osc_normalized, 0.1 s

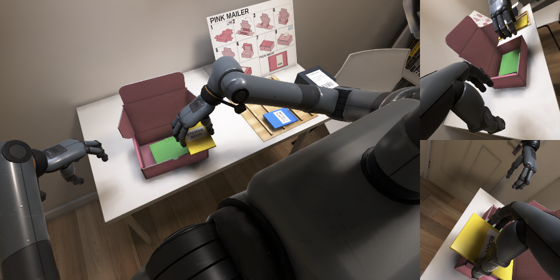R 443 59 923, 0 0 -100, 10 99 1, 78, tips 17 -6 124, 27 88 125, 6 89 125, -16 89 121. L 477 364 936, 8 -12 -99, -47 87 -15, 65, tips 16 -6 123, 27 -88 125, 6 -88 124, -13 -40 66. Base. Camera 42 225 1501, 52 -28 -81, -48 -88 0

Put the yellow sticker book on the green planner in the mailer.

[0.069, 0.086, -0.009, 0.000, 0.000, 0.000, -0.31, 0.000, 0.000, 0.000, 0.000, 0.000, 0.000, 0.000, 0.000, 0.000, 0.000, 0.000, 0.000, 0.000, 0.000, 0.000, 0.000, 0.000, 0.000, -0.37, 0.000, 0.000, 0.000, 0.000, 0.000, 0.000, 0.000, 0.000, 0.000, 0.000, 0.000, 0.000, 0.000, 0.000, 0.000]
